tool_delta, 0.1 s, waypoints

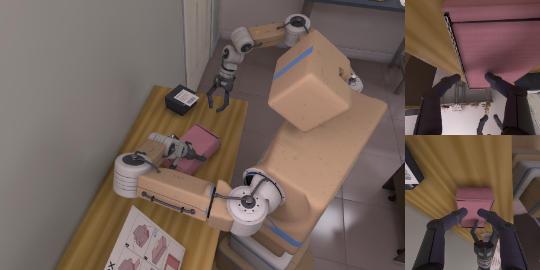R 59 900 908, -27 91 -32, 76 0 -65, 18, tips 0 -18 146, 0 17 146. L -18 983 725, 39 79 48, -77 -1 64, 46, tips 0 32 146, 0 -31 146. Base. Camera 1067, 0 77 64, 100 -1 0

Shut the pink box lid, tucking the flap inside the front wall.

R500500500500500499501t500500500i500500500 L502498503501500500499t500500500i500500500 B500500500
